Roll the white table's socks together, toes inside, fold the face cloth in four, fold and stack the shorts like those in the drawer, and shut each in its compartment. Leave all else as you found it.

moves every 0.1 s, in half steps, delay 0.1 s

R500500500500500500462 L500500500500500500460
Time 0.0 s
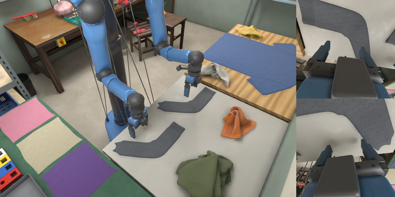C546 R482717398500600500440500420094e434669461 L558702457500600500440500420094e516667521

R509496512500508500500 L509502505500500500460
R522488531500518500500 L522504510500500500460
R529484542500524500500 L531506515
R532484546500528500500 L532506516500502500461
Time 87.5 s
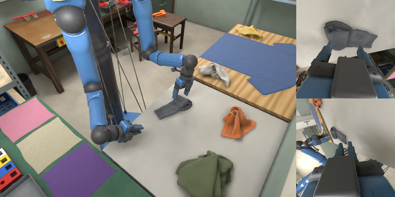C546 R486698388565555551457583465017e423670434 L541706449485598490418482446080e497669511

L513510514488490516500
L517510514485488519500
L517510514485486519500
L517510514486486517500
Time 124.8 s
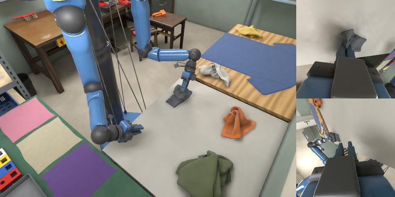C546 R486698388565556551457583465017e423670434 L549713470478592468448462424011e489670520

L489490487523506483500
L487492486522506485500
L489490487521506484500
L489490487522506482500
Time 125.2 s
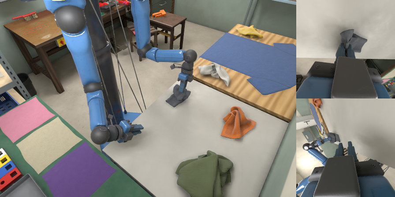C546 R486698388565556551457583465017e423670434 L546711467489598486441482421011e488670520

L489492487523506483500
L487496486521506484500
L488498484521508484500
L488500484522508482500
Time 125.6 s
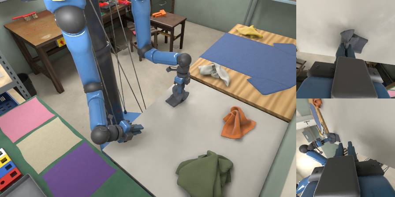C546 R486698388565556551457583465017e423670434 L544710464502600502436503423011e489670519

L488500484520508481500
L487500486520508481500
L486502485522508482500
L487504486520508481500
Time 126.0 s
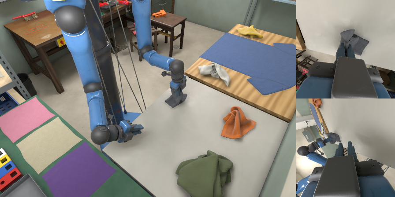C546 R486698388565556551457583465017e423670434 L541710460516597517433524429011e490670517

L487506486518506480500
L487508486517506482500
L489510487517506482500
L489510487517506482500
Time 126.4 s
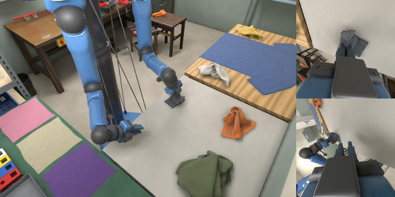C546 R486698388565556551457583465017e423670434 L538711457531591529435542437011e491669514

L487508486517506482500
L488510489516506484500
L492512491515504486500
L493514492513504485500
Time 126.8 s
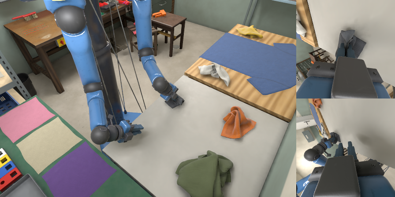C546 R486698388565556551457583465017e423670434 L535714454543581539439558446011e491669510

L492514491513506485500
L492514491513506485500
L493512492511504485500
L496508495507502492500
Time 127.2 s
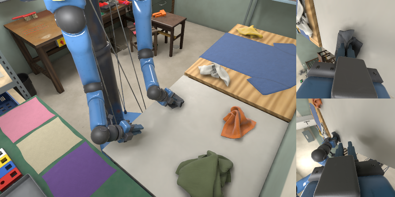C546 R486698388565556551457583465017e423670434 L534717452554571545445570455011e491668505

L498502499
hold
hold
hold
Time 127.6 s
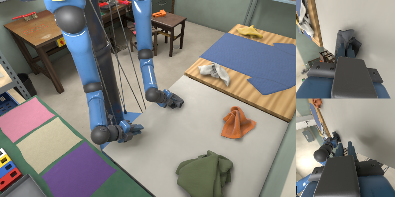C546 R486698388565555551457583465017e423670434 L533717452556570545446572456011e490668504

hold
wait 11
L506492506500500500540
L512482511500500500540
L515480513501500498540
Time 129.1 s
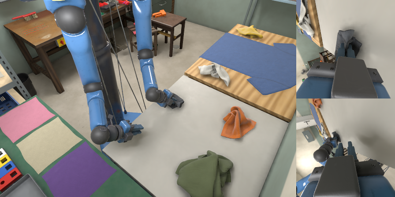C546 R486698388565555551457583465017e423670434 L534717452555570545446572456011e490668504

L515482511501500498540
L509488508500500500530
hold
L494498494500506500500
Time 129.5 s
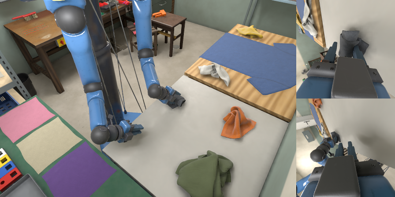C546 R486698388565555551457583465017e423670434 L537713455556570545446572456060e491669507

L487498486499510502500
L486498485499512502500
L486496485499512502500
L486496485496512502500
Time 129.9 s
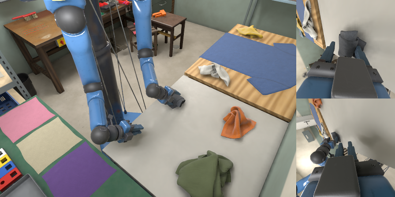C546 R486698388565555551457583465017e423670434 L534713452558570541442571460066e490669507

L486496488495512504500
L492492493492506514500
L498486499486500524500
L502484501482498527500
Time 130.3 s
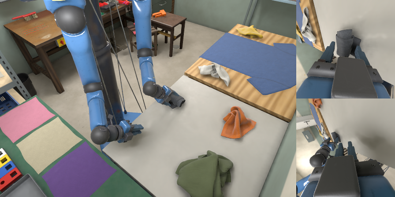C546 R486698388565555551457583465017e423670434 L532712450557575534436566461066e489669509

L502484501482498527500
L502484501482498527500
L502482501482498527500
L500482500484498528500
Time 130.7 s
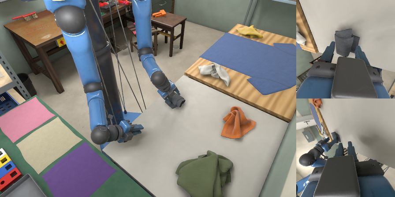C546 R486698388565555551457583465017e423670434 L532708450539589524425545453066e490669512

L500484500484498528500
L506488501483496525500
L509494505485494522500
L509498505486492520500
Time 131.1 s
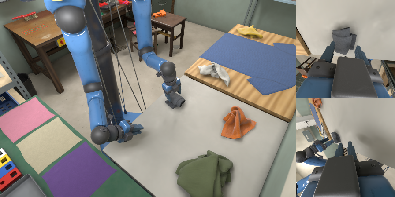C546 R486698388566555551457583465017e423670434 L533705450519597512418522447066e491669513

L507498504485492519500
L507498504484494521500
L509496505485494522500
L510496503486492520500
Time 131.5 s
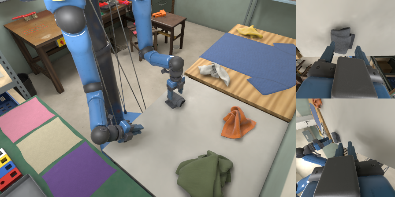C546 R486698388566555551457583465017e423670434 L535704451502600501419502441066e492669515

L510496503486494520500
L505498503491496511500
hold
L498500499500500500500
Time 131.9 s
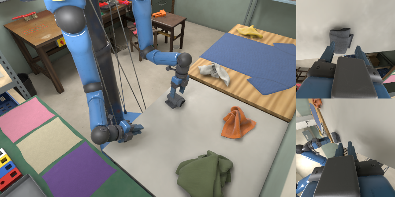C546 R486698388565556551457583465017e423670434 L537704452489599491423486438066e493669515

hold
R504498500499500502527 L503498502500500500478
R529494502490500506500 L521492503498496496500
R554490506479498509500 L541484505494494490500
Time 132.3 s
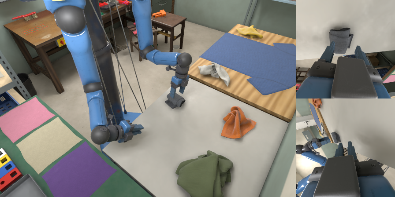C546 R486698388565556551456583465017e423670434 L537703452489599491423486438066e493669515

R562488508475496511500 L551482508494492487500
R563486506473496510500 L551482508493492489500
R564486504474498508500 L549482507493492489500
R564486504474498508500 L550482505493492489500
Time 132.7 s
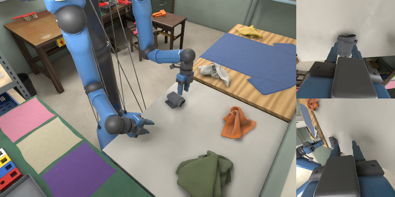C546 R499696389559569541451572450044e424670432 L547700453498599486426489434044e495669514

R562486505474496508500 L550482505494492490500
R562484505476496509500 L549480507495490488500
R564484504476498509500 L551480508494490487500
R564486504474498508500 L550482505493492489500
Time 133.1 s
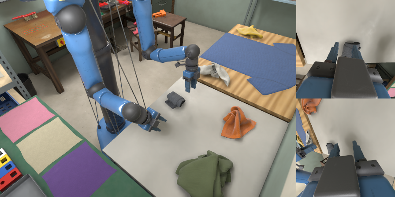C546 R513693390553580528448557436044e429669428 L558696454507598481429492430044e497669513

R567490508474494506500 L548488500494494490500
R571494513476490502500 L548492493496494491500
R574498512478490499500 L549492491496496491500
R574498512476490498500 L549492491497496489500
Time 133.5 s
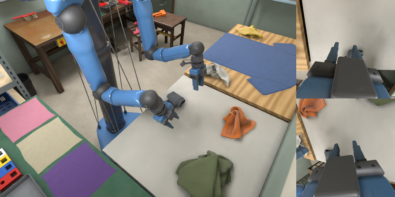C546 R529691392548587514449540424044e438668425 L569693454516596477433494426044e501668511

R574496512476490498500 L549492491497494489500
R574494515478490499500 L548492493496494491500
R574496515477490501500 L549490491494496490500
R575496513475490500500 L547492490494496490500
